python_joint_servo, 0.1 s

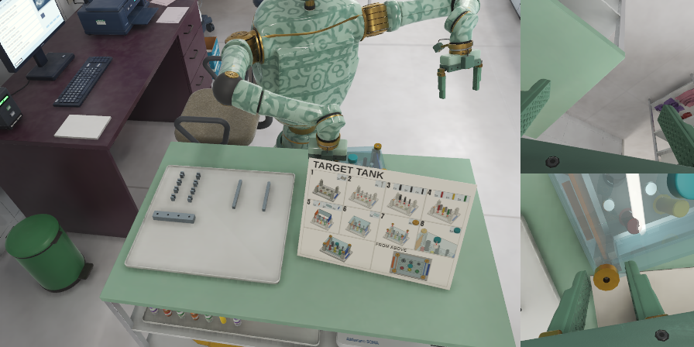R joints 112 25 -111 93 127 -88 117, 510 -106 115, 1 0 -100, 44 90 1, 36. L joints 131 85 -106 127 119 -102 74, 428 378 232, 38 0 -92, 0 100 0, 110. Torso joints 307. Base. Camera 1312 -477 1056, -67 13 -73, 28 96 -8
right.servo_j([1.953, 0.430, -1.937, 1.628, 2.213, -1.534, 2.033])
right.gripper.move(0.036)
left.servo_j([2.290, 1.483, -1.846, 2.221, 2.083, -1.787, 1.297])
left.gripper.move(0.110)
torso.move(0.307)
base.move(0.000, 0.000, 0.000)

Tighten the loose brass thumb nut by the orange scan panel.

right.servo_j([1.904, 0.447, -1.873, 1.627, 2.195, -1.588, 1.623])
left.servo_j([2.286, 1.483, -1.848, 2.221, 2.078, -1.783, 1.296])
torso.move(0.308)
